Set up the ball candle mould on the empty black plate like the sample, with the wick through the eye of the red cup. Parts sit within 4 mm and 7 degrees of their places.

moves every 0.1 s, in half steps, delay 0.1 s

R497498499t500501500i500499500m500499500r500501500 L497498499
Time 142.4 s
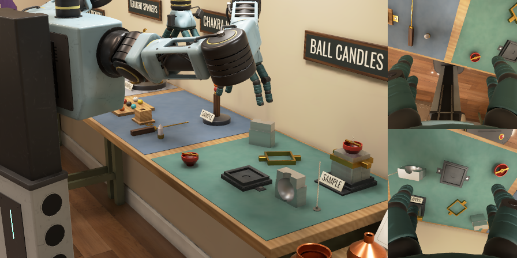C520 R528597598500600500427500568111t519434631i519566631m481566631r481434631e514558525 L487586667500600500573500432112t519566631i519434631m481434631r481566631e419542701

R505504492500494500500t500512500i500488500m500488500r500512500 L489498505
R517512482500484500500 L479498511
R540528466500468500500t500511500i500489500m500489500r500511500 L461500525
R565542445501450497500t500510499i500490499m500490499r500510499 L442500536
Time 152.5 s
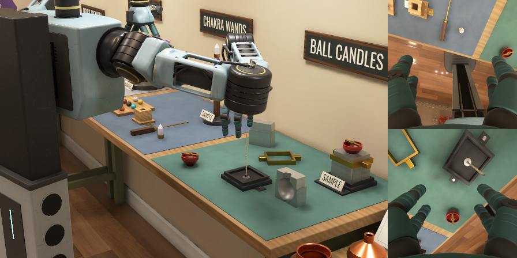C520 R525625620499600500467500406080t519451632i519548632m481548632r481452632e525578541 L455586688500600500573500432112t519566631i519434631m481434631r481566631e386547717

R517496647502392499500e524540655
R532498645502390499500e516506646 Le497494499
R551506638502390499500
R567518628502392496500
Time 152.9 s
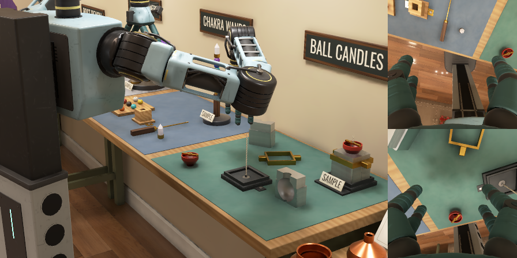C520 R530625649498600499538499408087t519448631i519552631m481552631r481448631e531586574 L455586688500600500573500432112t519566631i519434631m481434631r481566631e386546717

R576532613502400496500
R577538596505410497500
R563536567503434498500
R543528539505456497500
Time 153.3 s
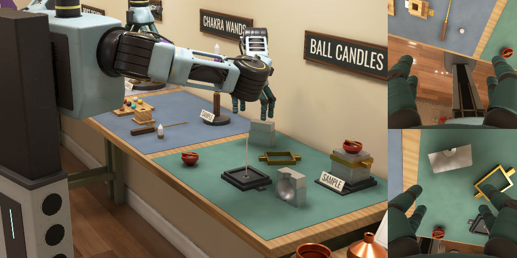C520 R542631666498600498581500441087t519448631i519552631m481552631r481448631e528584592 L455586689500600500573500432112t519566631i519434631m481434631r481566631e386546717

R522518517
R509508504503492498500
hold
hold
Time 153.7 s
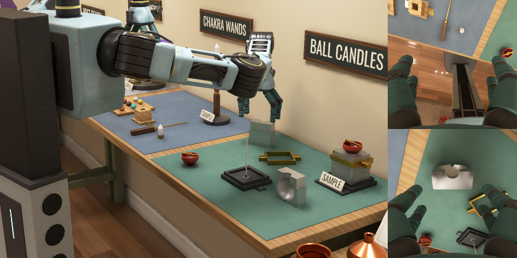C520 R545633669499600499586500449087t519448631i519552631m481552631r481448631e527584594 L455586688500600500573500432112t519566631i519434631m481434631r481566631e386546717

hold
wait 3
R500500496
hold
R499500498
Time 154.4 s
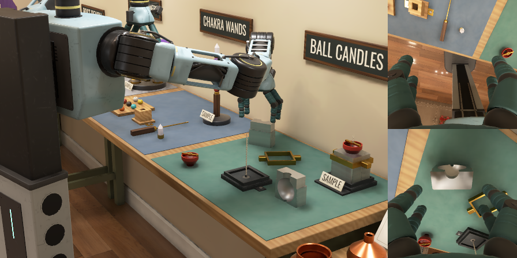C520 R545634668499600500586500449087t519448631i519552631m481552631r481448631e527584594 L455586688500600500573500432112t519566631i519434631m481434631r481566631e386546717

hold
R497498499
hold
R497504499
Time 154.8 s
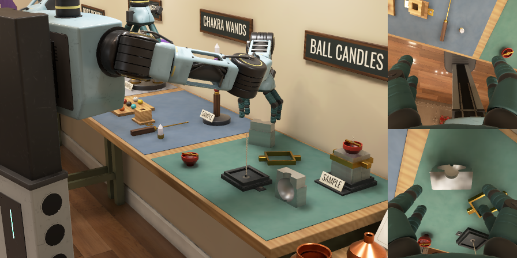C520 R545634669499600500586500449087t519448631i519552631m481552631r481448631e527584594 L455586688500600500573500432112t519566631i519434631m481434631r481566631e386546717

R497514499
R497524499
R497530499
R497532499
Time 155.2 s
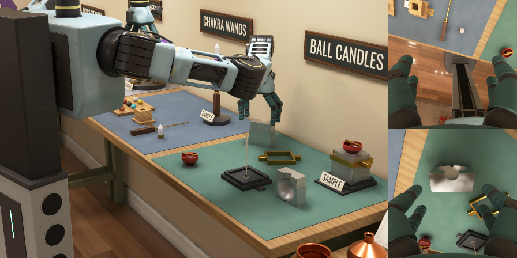C520 R545636669499600500586500449087t519448631i519552631m481552631r481448631e527585594 L455586688500600500573500432112t519566631i519434631m481434631r481566631e386546717

R497530499
R499524498
R499516498
hold
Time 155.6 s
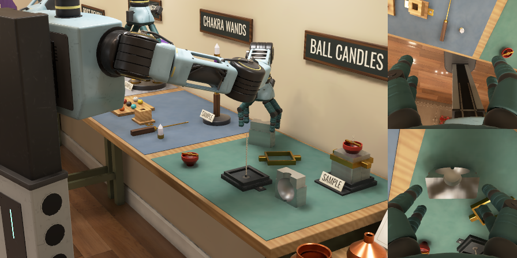C520 R545642669499600500586500449087t519448631i519552631m481552631r481448631e526587594 L455586688500600500573500432112t519566631i519434631m481434631r481566631e386546717

hold
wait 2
Rt500514500i500489500
hold
Rt500511500i500489500
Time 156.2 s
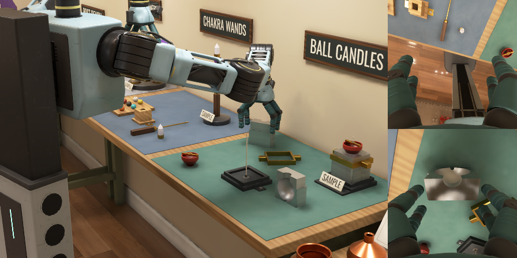C520 R545642669499600500586500449077t519454631i519548631m481552631r481448631e526587594 L455586688500600500573500432112t519566631i519434631m481434631r481566631e386546717

Rt500504500i500493500
Rt500505500i500493500
Rt500507500i500490499
Rt500508500i500488499
Rt500509500i500486499
Rt500510500i500484499
Rt500511499
hold
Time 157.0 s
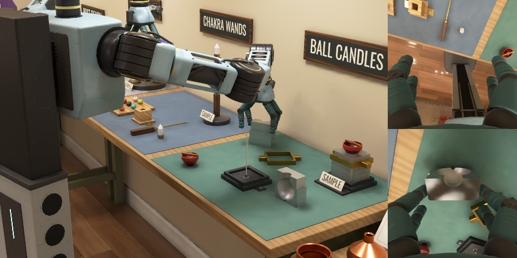C520 R545642669499600500586500449064t519461631i519542631m481552631r481448631e526587594 L455586688500600500573500432112t519566631i519434631m481434631r481566631e386546717

hold
R491480482500502500500
R483458461500506500500
R472422425500514500500
R461392397500520500500
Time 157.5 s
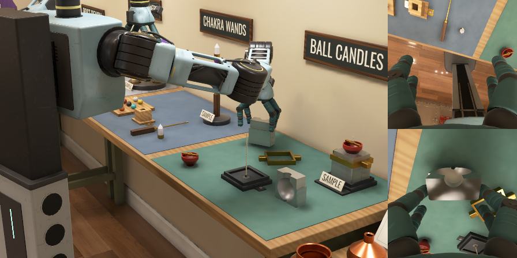C520 R543637664500600500584500446064t519461631i519542631m481552631r481448631e529586588 L455586689500600500573500432112t519566631i519434631m481434631r481566631e386546717

R453374373500524500500
R448368360500526500500
R444374355498528501500e507446375
R443386354497528502500e496440373
